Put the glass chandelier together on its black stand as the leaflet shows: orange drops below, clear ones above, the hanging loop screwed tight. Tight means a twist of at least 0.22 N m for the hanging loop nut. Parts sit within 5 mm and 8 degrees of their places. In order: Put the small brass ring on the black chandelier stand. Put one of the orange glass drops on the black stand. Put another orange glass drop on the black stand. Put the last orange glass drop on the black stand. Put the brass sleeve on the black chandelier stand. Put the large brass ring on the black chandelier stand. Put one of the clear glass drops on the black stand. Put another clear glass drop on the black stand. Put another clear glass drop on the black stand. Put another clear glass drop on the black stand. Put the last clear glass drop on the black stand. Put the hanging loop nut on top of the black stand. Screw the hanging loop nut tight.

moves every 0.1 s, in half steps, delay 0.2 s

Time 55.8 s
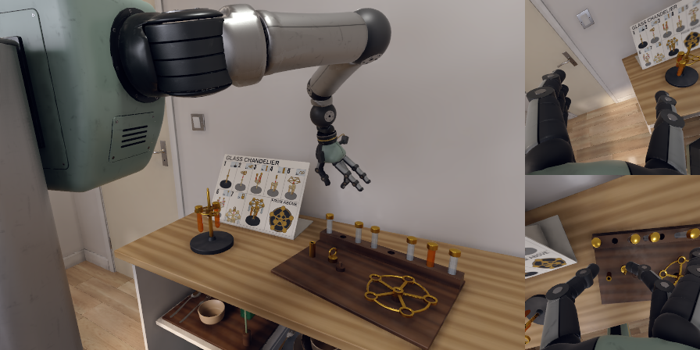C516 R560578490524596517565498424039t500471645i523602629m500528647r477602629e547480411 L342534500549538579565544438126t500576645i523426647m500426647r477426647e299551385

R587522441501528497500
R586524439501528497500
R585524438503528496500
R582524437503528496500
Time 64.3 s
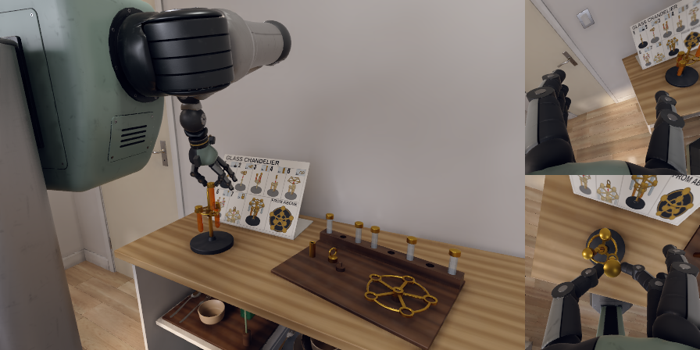C516 R449576503510593535598497480022t500479645i523578645m500519646r477577646e501476449 L342534500549538579565544438126t500576645i523426647m500426647r477426647e299551385

R503498496
hold
hold
R502514499
R504526498
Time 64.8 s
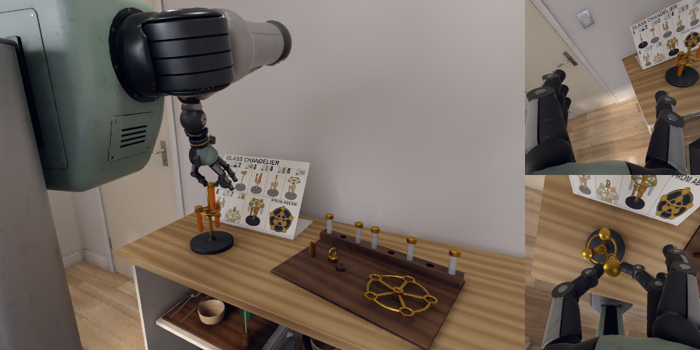C516 R449576503510593535598497480022t500479645i523578645m500519646r477577646e501476449 L342534500549538579565544438126t500576645i523426647m500426647r477426647e299551385

R503528496e489512505
R503526496e489510505
R501528497e496520504
R501532497e496524504
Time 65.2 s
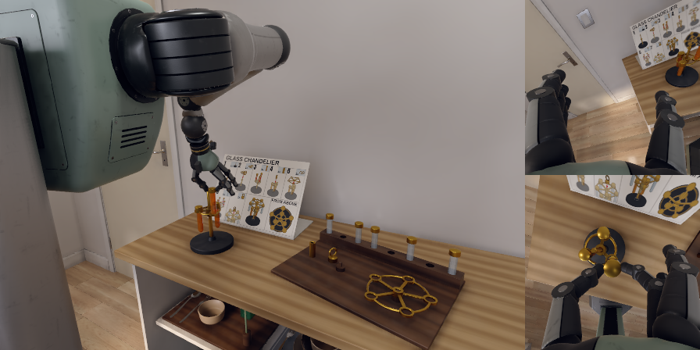C516 R450582503510593535598497480022t500479645i523578645m500519646r477577646e500479450 L342534500549538579565544438126t500576645i523426647m500426647r477426647e299551385

R501540497
R500546496
R502544495
R501536497
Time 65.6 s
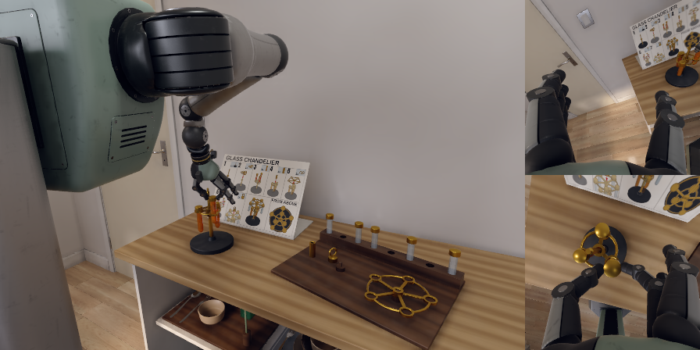C516 R450591503510593534598497480022t500479645i523578645m500519646r477577646e499485451 L342534500549538579565544438126t500576645i523426647m500426647r477426647e299551385

R501528497
R503522496
R503512496
R501506497
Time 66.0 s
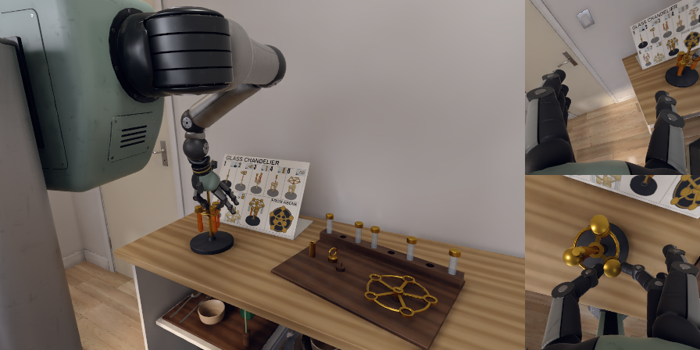C516 R450598503510593534598497480022t500479645i523578645m500519646r477577646e498490451 L342534500549538579565544438126t500576645i523426647m500426647r477426647e299551385

hold
hold
hold
hold
R501498497
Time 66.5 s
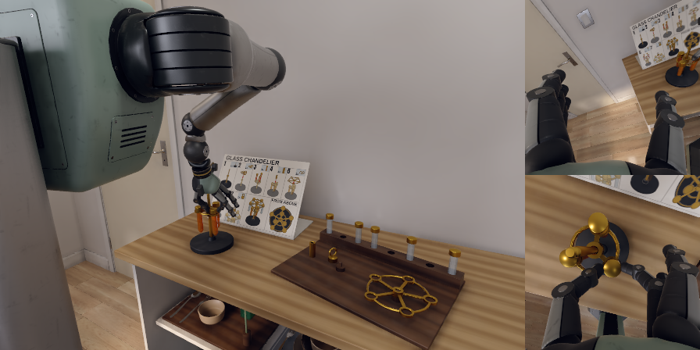C516 R450599503510593535598497480022t500479645i523578645m500519646r477577646e498490451 L342534500549538579565544438126t500576645i523426647m500426647r477426647e299551385

hold
R501500497
hold
R501500497
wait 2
R504500498
hold
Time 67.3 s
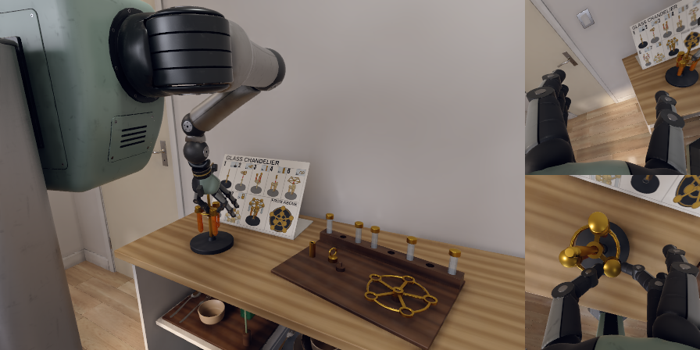C516 R450599503510593535598497480022t500479645i523578645m500519646r477577646e498491451 L342534500549538579565544438126t500576645i523426647m500426647r477426647e299551385

R501498497
hold
hold
hold
hold
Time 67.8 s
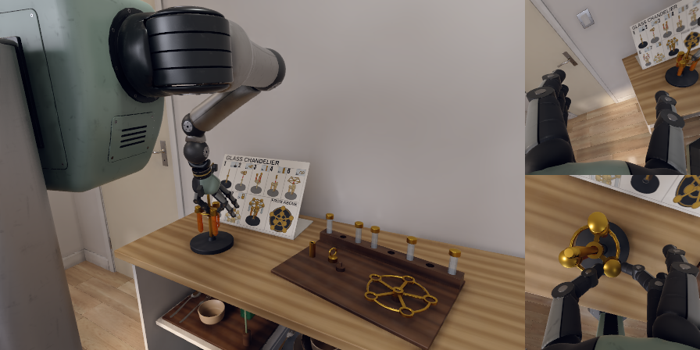C516 R450599503510593535598497480023t500479645i523578645m500519646r477577646e498491451 L342534500549538579565544438126t500576645i523426647m500426647r477426647e299551385

hold
Rt500508497m500488496
Rt500503499m500495499
Rt500499500m500501500
hold
Rt500499500
Rt500499500m500501500
Rt500497500m500502500
Rt500494500i500506497m500506500r500506497
Rt500495500i500514492m500505500r500514492
Ri500519489r500519488
Ri500513491r500515490
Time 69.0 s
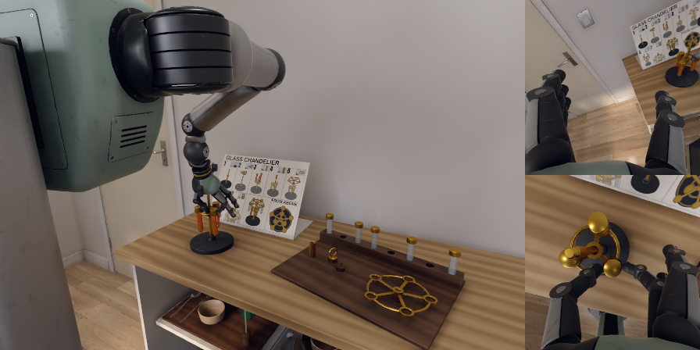C516 R450599503510593535598497480032t500474645i523581644m500524647r477580644e498491451 L342534500549538579565544438126t500576645i523426647m500426647r477426647e299551385

Ri500511492r500512491
Ri500507494
Ri500506495r500505496
hold
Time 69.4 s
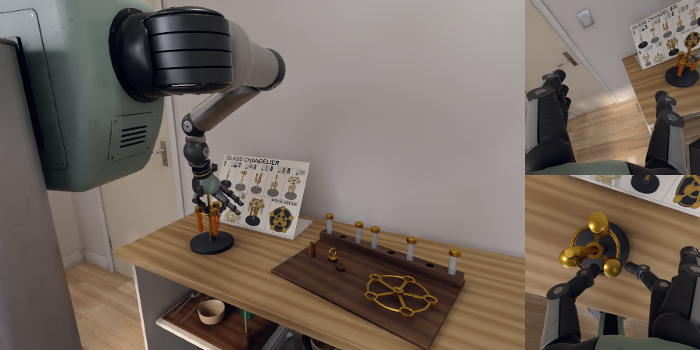C516 R450600503510593535598497480037t500472645i523599633m500526647r477598632e498491451 L342534500549538579565544438126t500576645i523426647m500426647r477426647e299551385

R503496496t500501500m500499500r500502498
R503478496r500501499
R505452497t500504499i500502499m500493498r500499501
R533444490500498500500t500502500i500503498m500498500r500501500
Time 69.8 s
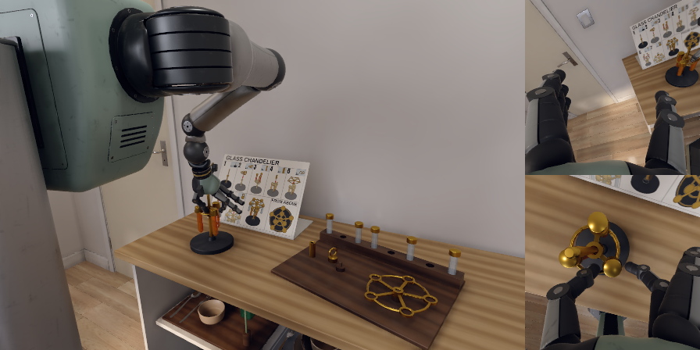C516 R450599503510593535598497480036t500472645i523600632m500526647r477602629e498490451 L342534500549538579565544438126t500576645i523426647m500426647r477426647e299551385

R571450480498494501500t500502500i500502498m500497500r500500501
R597466474498494501500t500499501m500501501r500501500
R606482472498494501500t500500501i500501499
R608496471497494499500
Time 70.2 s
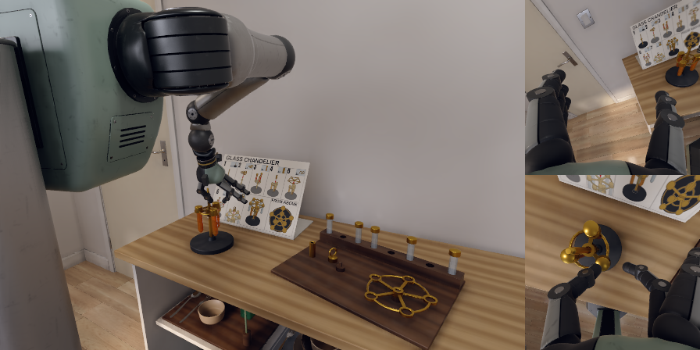C516 R459588501509593534598497483031t500474645i523602630m500523646r477603629e512482445 L341534500549538579565544438126t500576645i523426647m500426647r477426647e299551385

R605500472498494501500t500501500
R605508472498494501500
R603512473498494501500
R605516472497494499500e566514431
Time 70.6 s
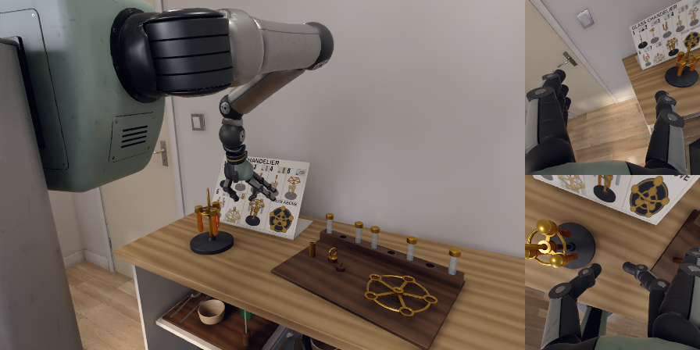C516 R482588495507594534599497487031t500474645i523601630m500523647r477602629e530480432 L342534500549538579565544438126t500576645i523426647m500426647r477426647e299551385

R605518472497494499500e561520429
R604524471498494501500
R600528472498494501500
R598534473498494501500
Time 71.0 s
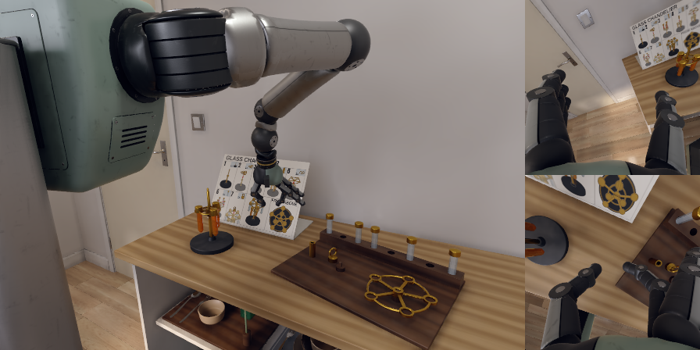C516 R508592489505595532600497492031t500474645i523601630m500523647r477603629e543484417 L342534500549538579565544438126t500576645i523426647m500426647r477426647e299551385

R597542474498494501500
R587552477498494501500e522540458 Le501500502
R576564478499494498500
R553560485499496498500
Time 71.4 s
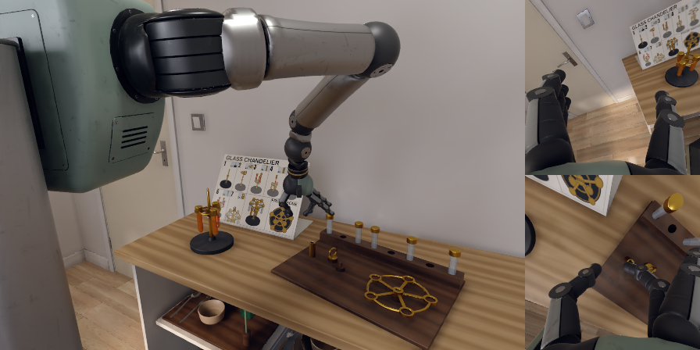C516 R528602484503595530600498497031t500474645i523601630m500523647r477603629e550489406 L342534500549538579565544438126t500576645i523426647m500426647r477426647e299551385

R525544492
R505522497500498500500
hold
hold
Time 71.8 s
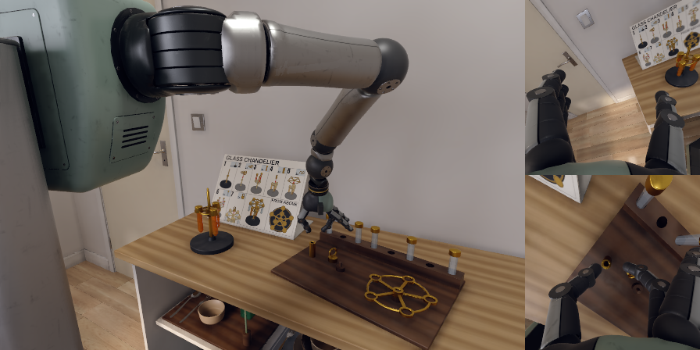C516 R536612482503595530600497499031t500474645i523601630m500523647r477603629e550495405 L342534500549538579565544438126t500576645i523426647m500426647r477426647e299551385

hold
R496498497500516500500
R494500496500530500500
R490500498500534500500
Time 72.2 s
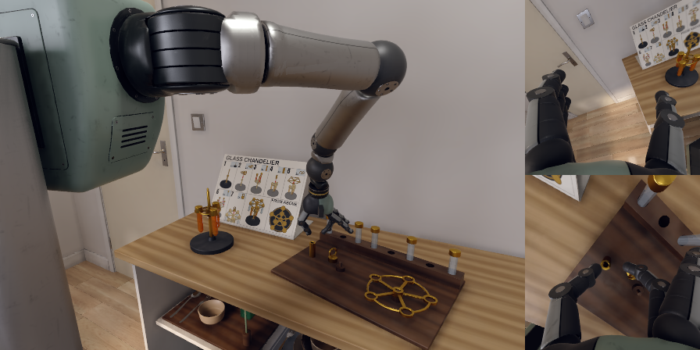C516 R536612482503595530600497498031t500474645i523601630m500523647r477603629e550495405 L342534500549538579565544438126t500576645i523426647m500426647r477426647e299551385

R490500498500536500500
R492502497500536500500
R494502496502534499500
R493502499502534499500
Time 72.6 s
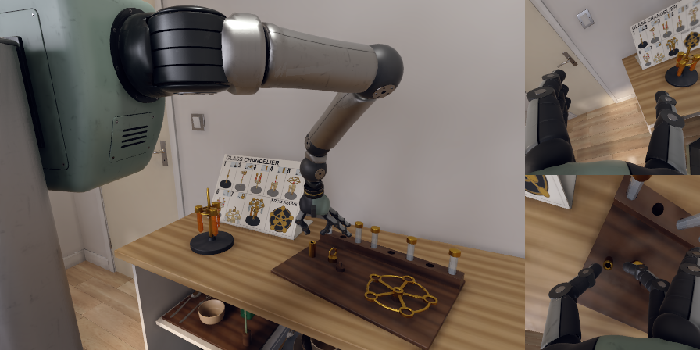C516 R534612481510595528596498472031t500474645i523601630m500523647r477603629e549497407 L342534500549538579565544438126t500576645i523426647m500426647r477426647e299551385

R492504497500536500500
R495504498499536498500
R495504498499534498500
R495504498500534500500
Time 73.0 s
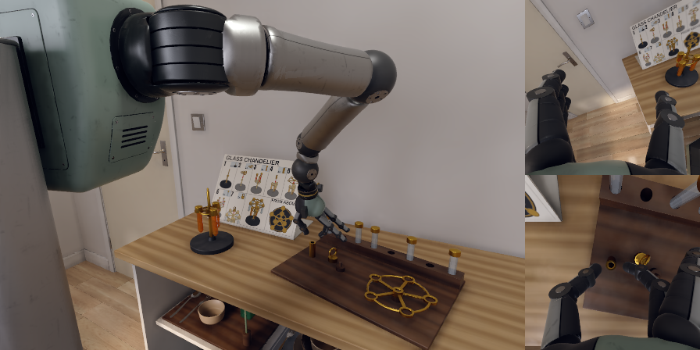C516 R533613481518595525585498448031t500474645i523601630m500523647r477603629e546499411 L342534500549538579565544438126t500576645i523426647m500426647r477426647e299551385

R497504499500536500500
R497504499500536500500
R496506497500534500500
R496506497500534500500
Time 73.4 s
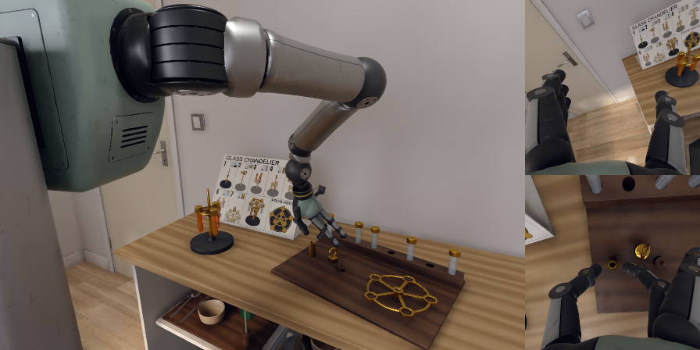C516 R532615481523595519568498427031t500474645i523601630m500523647r477603629e543502415 L342534500549538579565544438126t500576645i523426647m500426647r477426647e299551385

R497504499500534500500
R499506498499536498500
R499508498499534498500t500502500m500498500
R499520498500522500500t500506500m500495500e481512521
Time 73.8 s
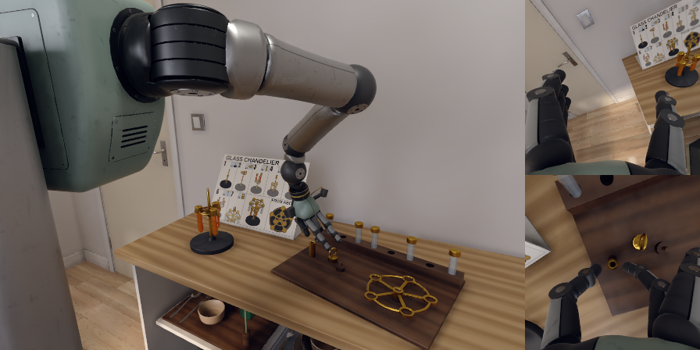C516 R532616481527595512547498412031t500474645i523601630m500523647r477603629e540505420 L342534500549538579565544438126t500576645i523426647m500426647r477426647e299551385

R499532498500510500500
R502528499500504500500t500506500m500495500
R499518498t500506500m500495500
R501508497t500506500m500495500
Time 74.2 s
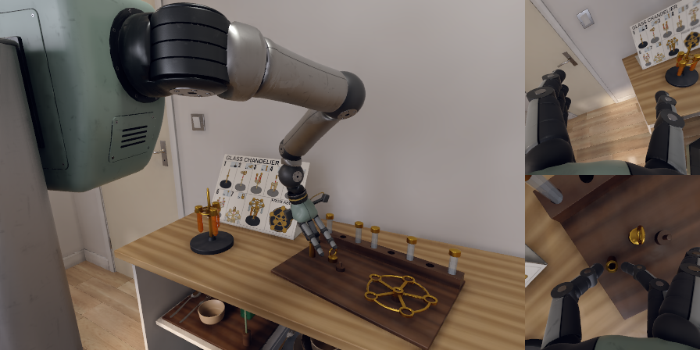C516 R532622481529595508534497406022t500479645i523601630m500519647r477603629e536508423 L342534500549538579565544438126t500576645i523426647m500426647r477426647e299551385

R501502497t500506500m500495500
Rt500503499i500501499m500494498r500499501
Rt500507497i500498502m500488495r500495505
R501496497t500510495i500494505m500483492r500494505
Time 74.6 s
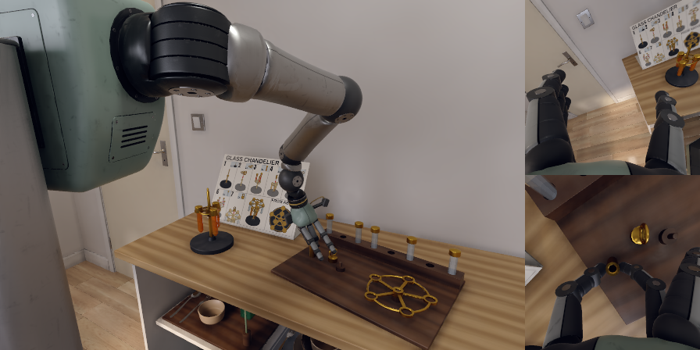C516 R532623481529595508534497406016t500483646i523601630m500517647r477603629e536509423 L342534500549538579565544438126t500576645i523426647m500426647r477426647e299551385

R501482497i500492506r500494505
R498462501500498500500t500511495i500492506m500483493r500494505
R479446506500488500500i500493505r500494505
R455436513500476500500t500511496i500493504r500493505
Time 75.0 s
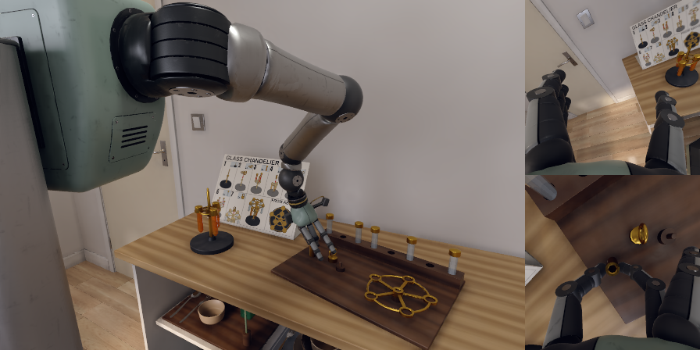C516 R532621481529595508534497406014t500483645i523595636m500515646r477597634e537507422 L342534500549538579565544438126t500576645i523426647m500426647r477426647e299551385

R438434520500468500500i500494504
R430440521500464500500i500494503
R425444524500464500500i500494503r500497502
R423446525500464500500
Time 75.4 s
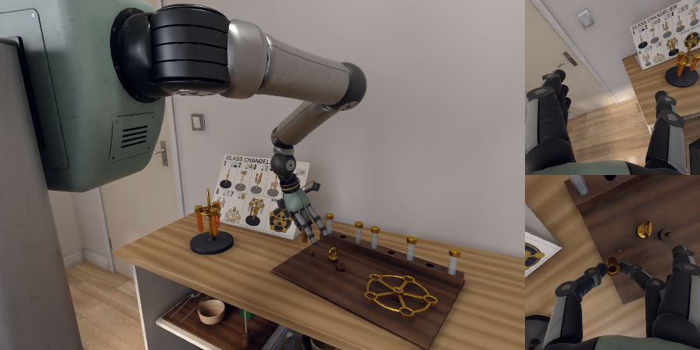C516 R522608485527595513551498414014t500484645i523587641m500515646r477589640e537500424 L342534500549538579565544438126t500576645i523426647m500426647r477426647e299551385

R425448524501464502500i500495502r500497502
R425450524501464502500
R425452524500464500500i500496502
R423450525500464500500
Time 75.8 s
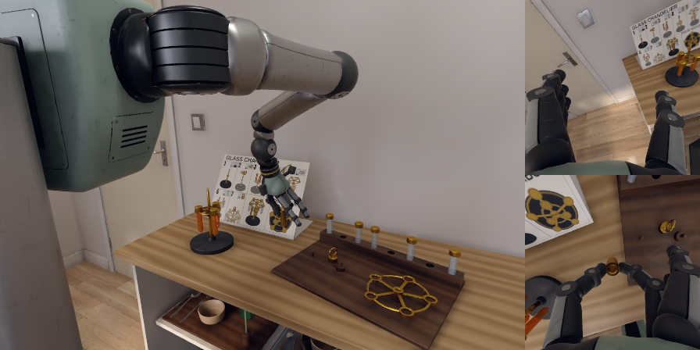C516 R503595491522595521575498434014t500484645i523580644m500515646r477586642e533494429 L342534500549538579565544438126t500576645i523426647m500426647r477426647e299551385

R421450526498464501500e466470535
R421452526498464501500e462468532
R423452525501464502500e465472529
R423454525501464502500
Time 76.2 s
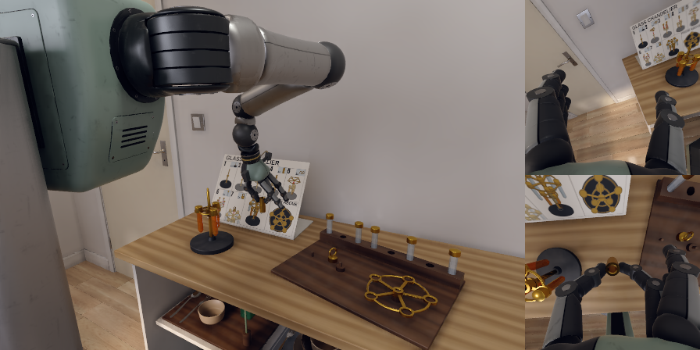C516 R486585497515595525590497456014t500484645i523578645m500515646r477586642e526488436 L342534500549538579565544438126t500576645i523426647m500426647r477426647e299551385

R423456525500466500500
R421456526500466500500
R421458526501464502500
R421460526501464502500
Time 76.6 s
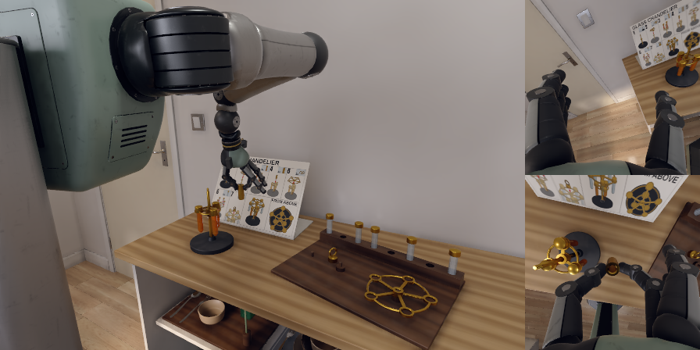C516 R470577503509595528598497479014t500484645i523577645m500515646r477586642e517483442 L342534500549538579565544438126t500576645i523426647m500426647r477426647e299551385

R419464527501464502500
R421470526500466500500
R442486518500474500500
R467500510501484502500
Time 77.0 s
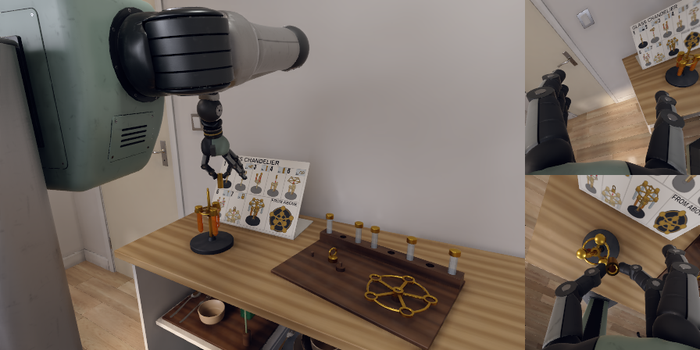C516 R452569509500596530600498506014t500484645i523577645m500515646r477586642e507479447 L342534500549538579565544438126t500576645i523426647m500426647r477426647e299551385

R488504504501492502500
hold
hold
hold
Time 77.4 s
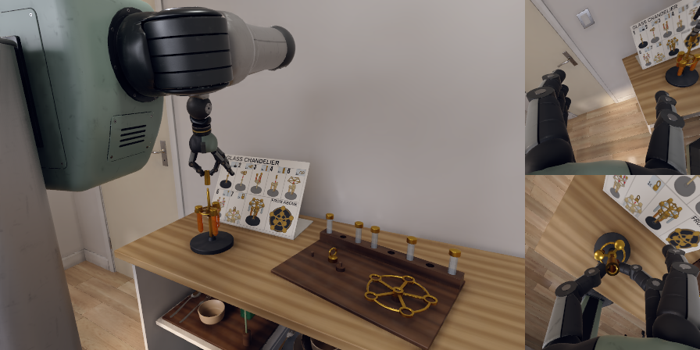C516 R445568512497596529599498517014t500484645i523577645m500515646r477586642e504479449 L342534500549538579565544438126t500576645i523426647m500426647r477426647e299551385

R500500496
R500504496
R502506495
R504508496
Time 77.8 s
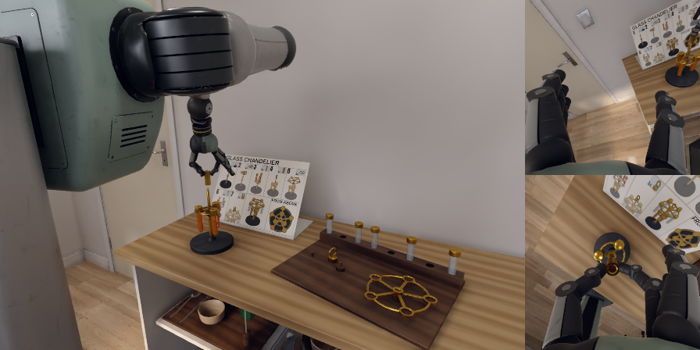C516 R445569512497595530599498517014t500484645i523577645m500515646r477586642e504480449 L342534500549538579565544438126t500576645i523426647m500426647r477426647e299551385

R504508496
R502510495
R500508496
R501508497
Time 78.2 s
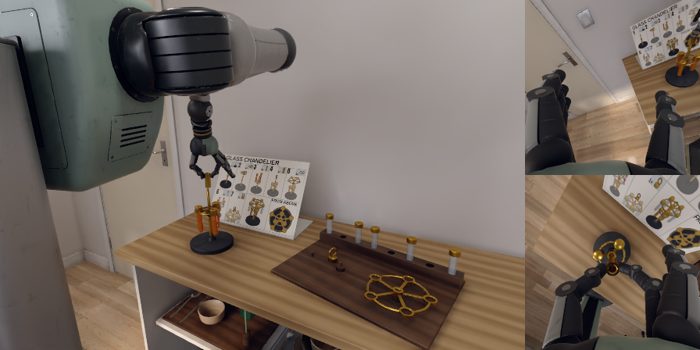C516 R446571511497595530599498516014t500484645i523577645m500515646r477586642e504481449 L342534500549538579565544438126t500576645i523426647m500426647r477426647e299551385

R501508497
R501510497
R503508496
R503504496
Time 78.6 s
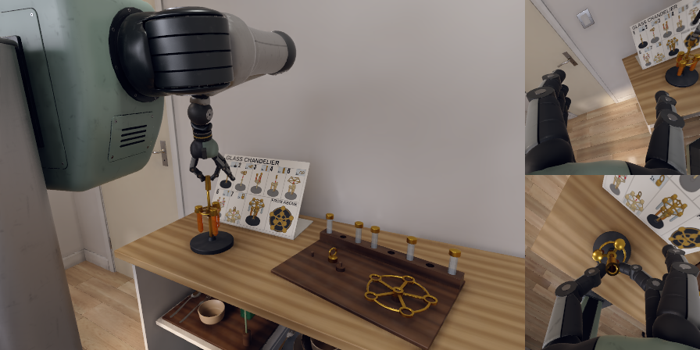C516 R445574511497595530599498516014t500484645i523577645m500515646r477586642e504482449 L342534500549538579565544438126t500576645i523426647m500426647r477426647e299551385

hold
hold
hold
R501512497
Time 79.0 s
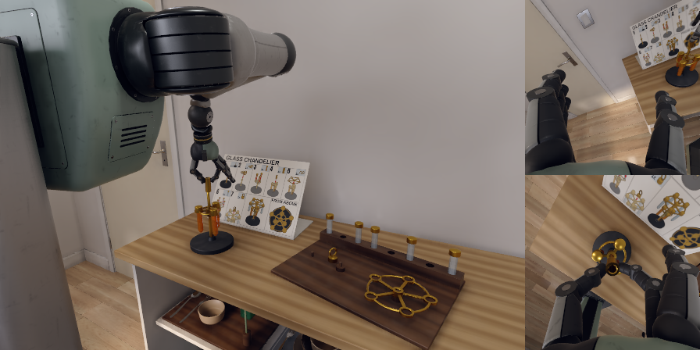C516 R445575511497595530599498516014t500484645i523577645m500515646r477586642e504483449 L342534500549538579565544438126t500576645i523426647m500426647r477426647e299551385

R501528497
R503540496
R504544498
R503548496
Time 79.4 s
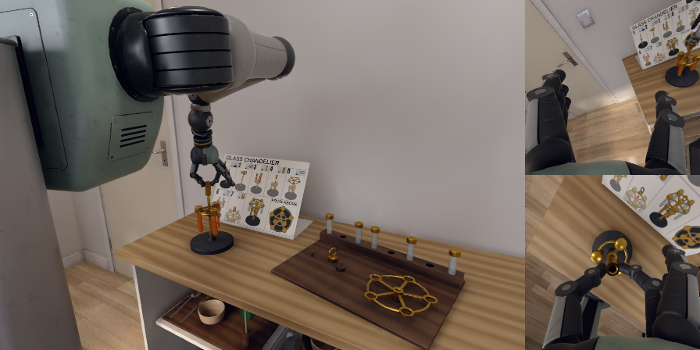C516 R445580511497596529599498516014t500484645i523577645m500515646r477586642e503486449 L342534500549538579565544438126t500576645i523426647m500426647r477426647e299551385

R505546497
R505534497
R505522497t500509497m500488496
R505510497t500503499m500496499
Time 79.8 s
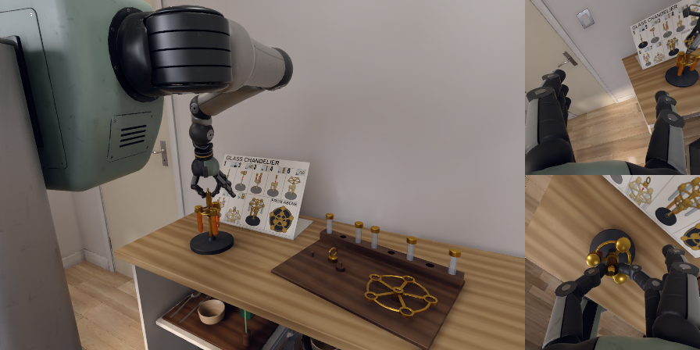C516 R445590511497596529599498517014t500483645i523577645m500514646r477586642e502492450 L342534500549538579565544438126t500576645i523426647m500426647r477426647e299551385

Rt500500499m500501500
Rt500499500
R504504498m500501500
Rt500500499m500501500
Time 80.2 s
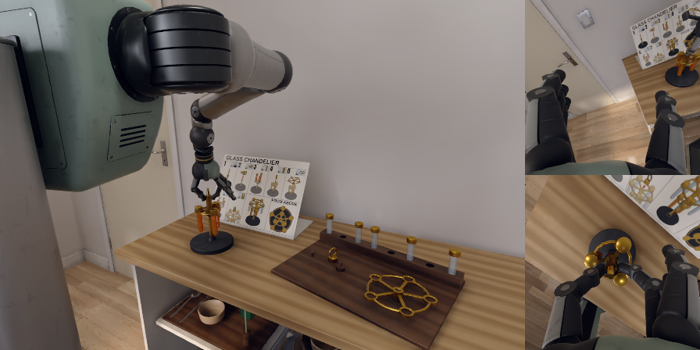C516 R446591511497595530599498516017t500481645i523577645m500515646r477586642e502493450 L342534500549538579565544438126t500576645i523426647m500426647r477426647e299551385

Rt500498500m500503500
Rt500494499i500508496m500507500r500505496
Rt500493499i500514492m500507500r500509494
R501496497500498500500i500514492r500510493
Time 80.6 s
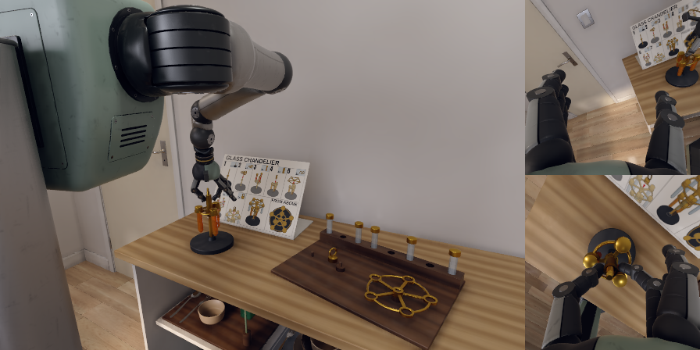C516 R446591511497596530599498516022t500478645i523579645m500518646r477586642e502493450 L342534500549538579565544438126t500576645i523426647m500426647r477426647e299551385

Rt500498500i500513491m500503500r500510492
Ri500511492
Ri500509493r500508493
Ri500506495r500507494
